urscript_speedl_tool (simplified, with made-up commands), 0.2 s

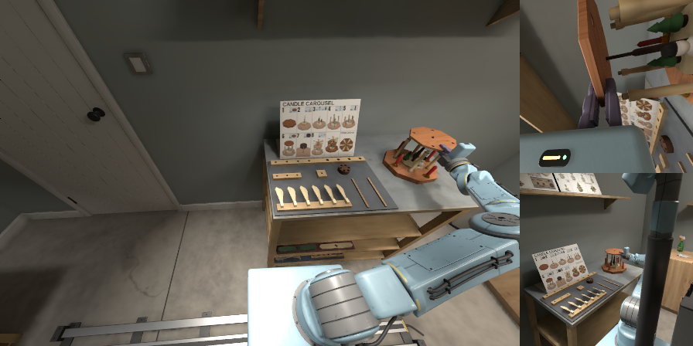R 785 482 587, 7 0 100, 0 100 0, 9. Base. Camera 661, 0 73 68, 100 0 0

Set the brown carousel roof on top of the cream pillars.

speedl(in_tool([0.000, 0.018, 0.000, 0.00, 0.00, 0.00]), a=5)
rq_move(255)
set_base([0.000, 0.000, 0.00])
